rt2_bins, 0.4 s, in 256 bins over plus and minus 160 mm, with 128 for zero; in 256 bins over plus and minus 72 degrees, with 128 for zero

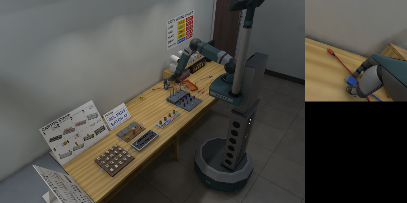R 683 38 16, 10 28 -96, 94 -35 -1, 16, tips 15 25 125, 16 69 126, 6 44 74. Base. Camera -535 1491 1243, 56 -58 -59, -75 -66 -6

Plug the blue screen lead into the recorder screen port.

0 128 128 126 128 128 129 212 128 128 128 128 128 128 128 128 128 128 128 128
